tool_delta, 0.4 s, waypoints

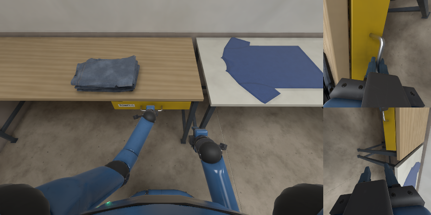R 163 669 315, -1 74 67, 0 -67 75, 41. L -67 830 560, 0 71 70, 0 70 -71, 12. Base. Head 0 55. Camera 1545, 0 82 58, 100 0 0

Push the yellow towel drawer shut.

R500500500501500500500 L500494505501500500488 B500500500 E501500
